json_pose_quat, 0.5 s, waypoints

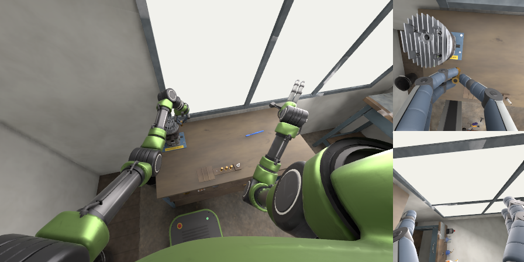R 548 -615 535, 77 -64 0, 0 0 100, 126, tips 0 -87 139, 12 86 140, -12 85 140. L 682 -49 316, 5 5 -100, -2 -100 -5, 1, tips 0 8 145, 12 -9 147, -12 -11 146. Base. Camera 106 -18 1029, 56 -12 -82, -22 -98 0
{"right": {"position": [0.548, -0.615, 0.535], "rotation": [0.641, 0.640, 0.300, 0.299], "gripper": 0.126, "thumb": [0.000, -0.087, 0.139], "index": [0.012, 0.086, 0.140], "middle": [-0.012, 0.085, 0.140]}, "left": {"position": [0.682, -0.049, 0.316], "rotation": [0.027, -0.999, 0.009, -0.023], "gripper": 0.001, "thumb": [0.000, 0.008, 0.145], "index": [0.012, -0.009, 0.147], "middle": [-0.012, -0.011, 0.146]}, "base": [0.000, 0.000, 0.000]}

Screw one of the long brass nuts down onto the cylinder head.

{"right": {"index": [0.012, 0.087, 0.139], "middle": [-0.012, 0.086, 0.139]}, "left": {"position": [0.701, -0.008, 0.313], "rotation": [0.011, -0.942, -0.334, -0.002], "gripper": 0.000, "thumb": [0.000, 0.003, 0.143], "index": [0.012, -0.004, 0.145], "middle": [-0.012, -0.006, 0.145]}}
